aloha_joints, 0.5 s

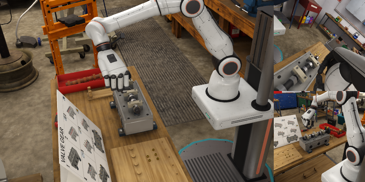R joints 10 25 81 -2 110 -157, 592 26 181, 2 1 -100, -28 96 0, 0, tips 24 54 155, 26 79 157, 9 62 97, -14 58 86, -31 57 78. Torso joints 472. Base. Camera 758 1172 958, -17 -81 -56, -97 24 -5
[0.167, 0.443, 1.422, -0.037, 1.919, -2.737, 0.00, 0.024, 0.054, 0.155, 0.026, 0.079, 0.157, 0.009, 0.062, 0.097, -0.014, 0.058, 0.086, -0.031, 0.057, 0.078, 0.472, 0.000, 0.000, 0.000]

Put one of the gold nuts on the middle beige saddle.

[0.197, 0.452, 1.451, -0.154, 2.016, -2.931, 0.00, 0.025, 0.057, 0.153, 0.027, 0.076, 0.155, 0.009, 0.062, 0.097, -0.014, 0.058, 0.086, -0.030, 0.057, 0.079, 0.472, 0.000, 0.000, 0.000]
